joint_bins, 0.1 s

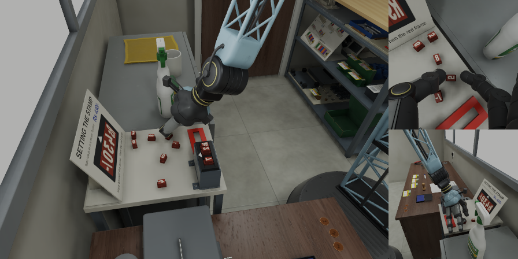R joints 27 53 12 106 -113 31 -133, 751 -333 57, 34 -50 -80, -80 -60 3, 24, tips 0 -25 176, 30 119 162, 0 23 178, -30 124 157. Torso joints 603. Camera 931 253 598, -30 -67 -68, -91 41 -1

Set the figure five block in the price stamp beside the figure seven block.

128 131 129 127 125 129 130 41 128 128 128 128 128 128 128 128 128 128 128 128 128
